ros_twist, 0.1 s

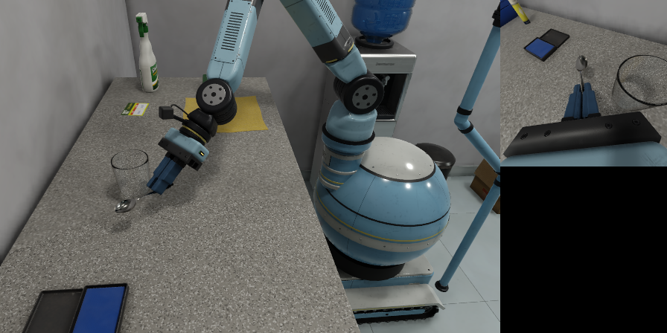R 768 468 67, 59 53 -61, 67 -74 1, 6. Camera 645 1060 526, -10 -81 -57, -99 10 4

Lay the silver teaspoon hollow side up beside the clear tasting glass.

twist: {linear: {x: 0.127, y: 0.070, z: 0.154}, angular: {x: 0.01, y: -0.07, z: 0.57}}
gripper: {position: 0.004}
